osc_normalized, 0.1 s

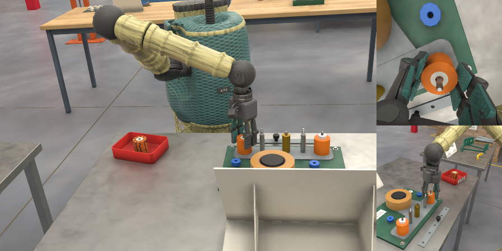R 702 -71 54, 0 -1 -100, -89 -45 1, 47. Camera 1928 -448 754, -89 14 -44, 20 97 -10

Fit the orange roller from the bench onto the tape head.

[0.000, 0.000, 0.000, 0.000, 0.000, 0.000, -0.11]
